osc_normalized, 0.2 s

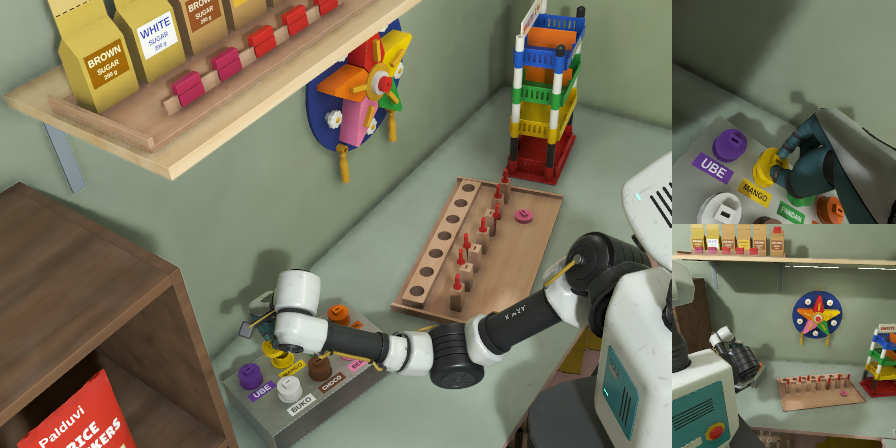R 550 -423 152, 0 -1 -100, 52 -85 0, 1, tips 16 36 124, 16 60 125, 6 45 63, -11 43 56, -22 42 51. Base. Camera 474 568 1250, -6 -76 -65, -98 16 -10

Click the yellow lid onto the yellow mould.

[-0.028, -0.043, -0.036, -0.006, -0.009, -0.014, 1.00, 0.000, 0.000, 0.000, 0.000, 0.000, 0.000, 0.000, 0.000, 0.000, 0.000, 0.000, 0.000, 0.000, 0.000, 0.000, 0.000, 0.000, 0.001]
